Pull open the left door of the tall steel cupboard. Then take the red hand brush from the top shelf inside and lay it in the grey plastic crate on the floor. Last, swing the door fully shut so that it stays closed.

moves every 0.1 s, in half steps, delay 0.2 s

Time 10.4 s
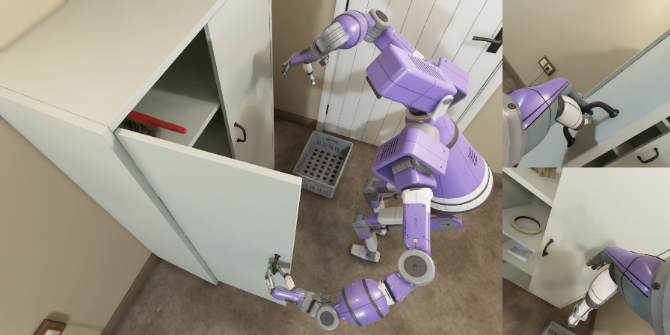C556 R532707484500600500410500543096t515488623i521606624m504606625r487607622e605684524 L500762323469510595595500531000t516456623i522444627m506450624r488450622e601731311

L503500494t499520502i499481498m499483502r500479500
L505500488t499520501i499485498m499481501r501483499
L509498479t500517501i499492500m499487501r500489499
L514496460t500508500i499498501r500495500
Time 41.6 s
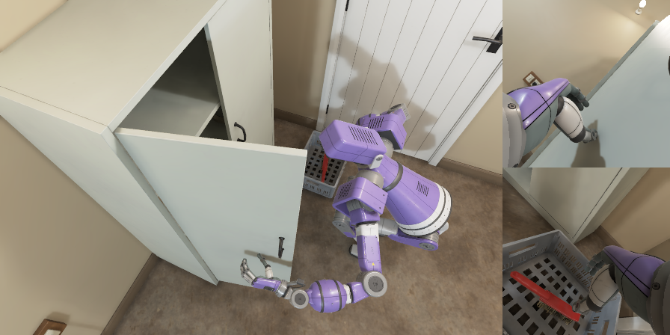C556 R601929557501600504402500522066t515506624i521587625m504587625r488588622e680832541 L481801343456498590584534542049t515484624i521421625m504420625r488420622e594820320

L507500609500486500500
L496502609500486500500
L489502605500484500500t500500499
L479500604500484500500t500499500
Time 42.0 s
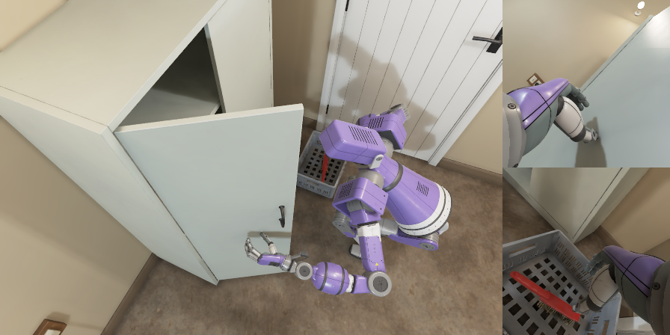C556 R601929557501600504402500522066t515506624i521587625m504587625r488588622e680832541 L484801364446497584579534551050t515486625i521421625m504420625r488420622e599827322

L471500602499484498500
L464500597499486498500
L457500594500486500500
L450500589500484500500e386494535
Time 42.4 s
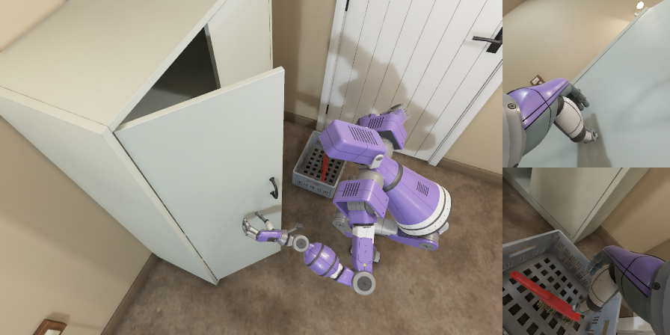C556 R601929557501600504402500522066t515506624i521587625m504587625r488588622e680832541 L479801387437498578573534560050t515486625i521421625m504420625r488420622e585837327

L445500578500486500500e393484538
L446500563500486500500e409512559
L449502555499488498500e427538574
L451502551499490498500e439536574
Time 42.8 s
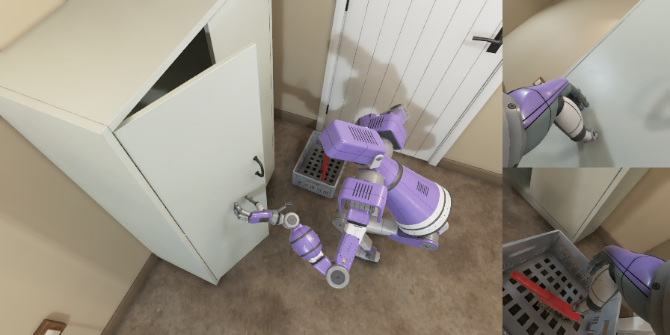C556 R601929557501600504402500522066t515506624i521587625m504587625r488588622e680832541 L468801405429497570565534567050t515485625i521421625m504420625r488420622e562837334

L456502544499490498500e450524566
L462500534500492500500e462516554
L463500528500494500500
L469500522500494500500
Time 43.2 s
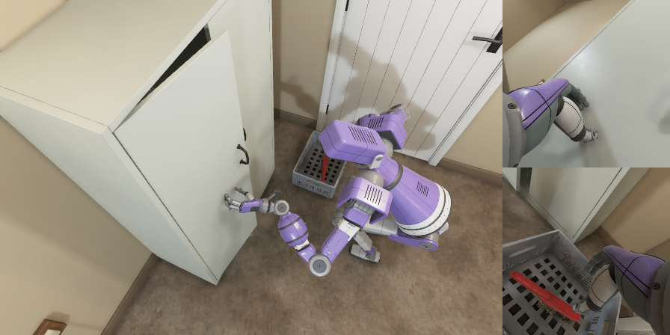C556 R601929557501600504402500522066t515506624i521587625m504587625r488588622e680832541 L458801415423498564559534573050t515485625i521421625m504420625r488420622e549844349

L474500519500494500500
L480502514500496500500
L486502508500496500500
L493500504
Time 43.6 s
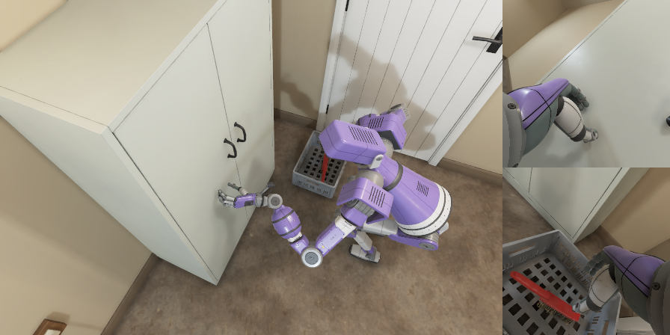C556 R601929557501600504402500522066t515506624i521587625m504587625r488588622e680832541 L451801420420498560556534575050t515485625i521421625m504420625r488420622e543847359

hold
Lm500499501
hold
L499500503
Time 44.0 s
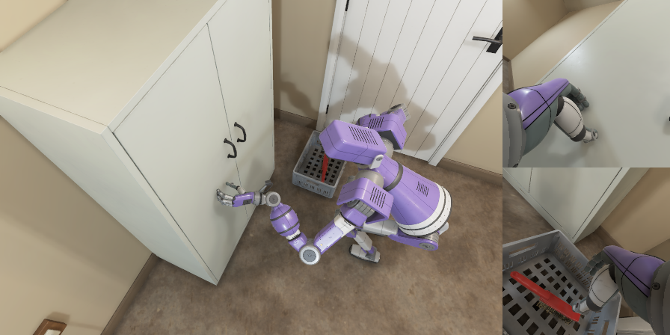C556 R601929557501600504402500522066t515506624i521587625m504587625r488588622e680832541 L449801421419498558554534577049t515485625i521421625m504422624r488420622e542848361

L511500496m500498502
L530500485e517496469
L559500471e533492444
L581500460m500501499e548490431
L584500458e555488431
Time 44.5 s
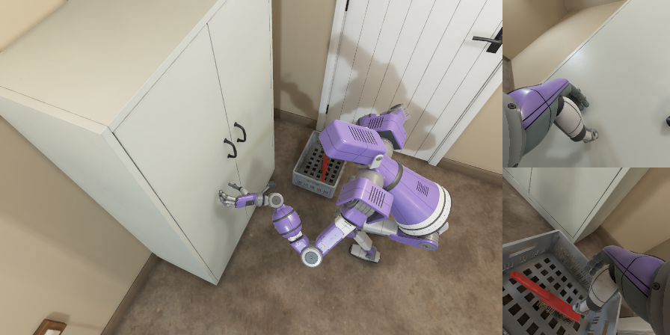C556 R601929557501600504402500522066t515506624i521587625m504587625r488588622e680832541 L452801420419498558554534577050t515485625i521421625m504420626r488420622e544847359

L574500464e549484442
L554500474
L536500482
L517500493
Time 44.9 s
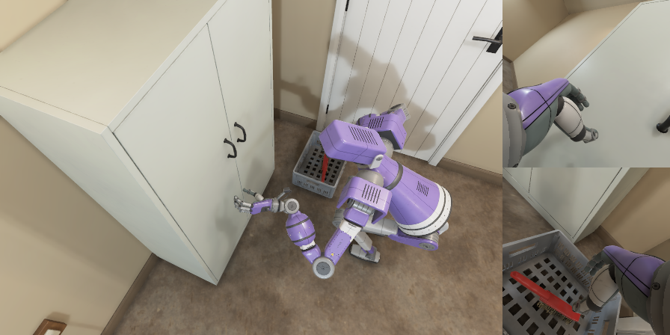C556 R601929557501600504402500522066t515506624i521587625m504587625r488588622e680832541 L470801411419498559555534576050t515485625i521421625m504421625r488420622e554845345

L505500497
hold
hold
hold
hold
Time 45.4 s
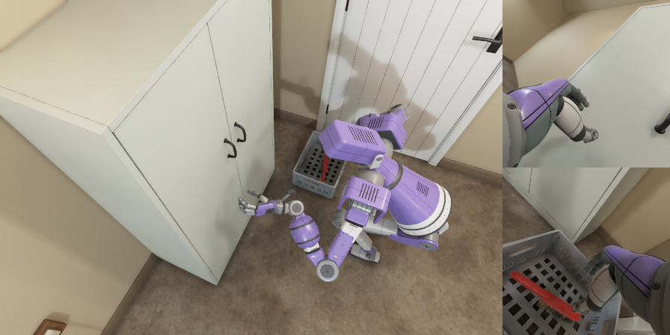C556 R601929557501600504402500522066t515506624i521587625m504587625r488588622e680832541 L473801409419498559555534577050t515485625i521421625m504421625r488420622e558844342

hold
L499498503
hold
hold
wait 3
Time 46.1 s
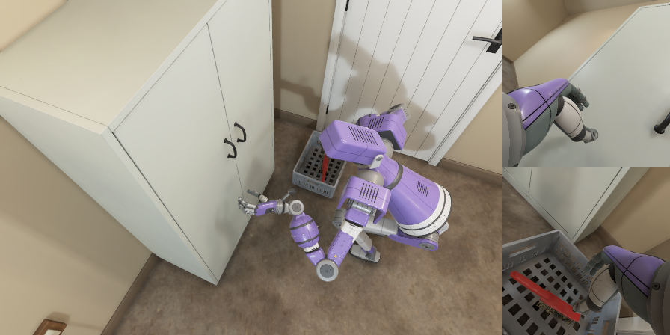C556 R601929557501600504402500522066t515506624i521587625m504587625r488588622e680832541 L473801410419498559555534577050t515485625i521421625m504421625r488420622e557844342

hold
hold
hold
hold
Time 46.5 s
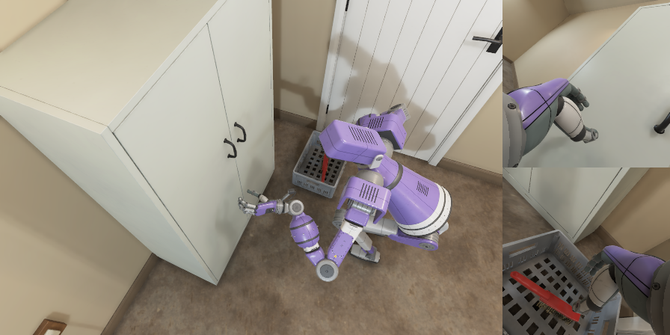C556 R601929557501600504402500522066t515506624i521587625m504587625r488588622e680832541 L473801410419498559555534577050t515485625i521421625m504421625r488420622e557844342

hold
hold
hold
hold
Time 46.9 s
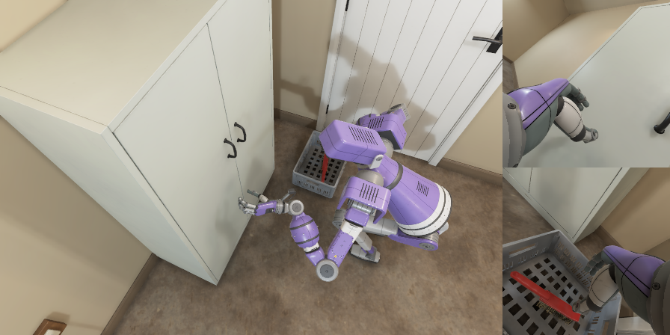C556 R601929557501600504402500522066t515506624i521587625m504587625r488588622e680832541 L473801410419498559555534577050t515485625i521421625m504421625r488420622e557844342

done
